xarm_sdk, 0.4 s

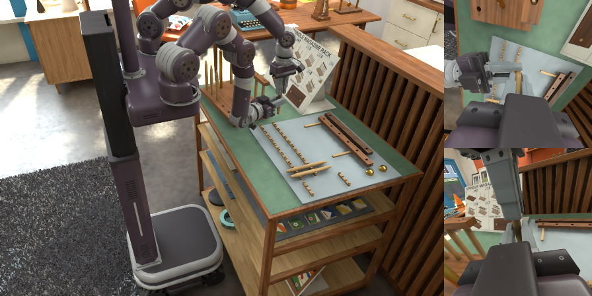R 512 -33 155, 94 33 0, 33 -94 0, 19. L 513 -33 199, 0 0 -100, 99 12 1, 14. Base. Camera -145 -1156 908, 26 74 -62, 94 -34 -1
right.set_servo_cartesian([512.2, -32.7, 154.7, 160.9, -89.8, 38.2])
right.set_gripper_position(171)
left.set_servo_cartesian([513.0, -32.7, 198.6, 179.7, -0.1, 96.7])
left.set_gripper_position(124)
base.move(0.0, 0.0, 0.0)

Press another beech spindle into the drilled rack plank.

right.set_servo_cartesian([503.7, -35.4, 154.9, 159.5, -89.8, 39.4])
right.set_gripper_position(306)
left.set_servo_cartesian([512.9, -32.5, 198.8, 179.7, -0.2, 96.7])
left.set_gripper_position(0)
base.move(0.1, 0.0, 0.0)
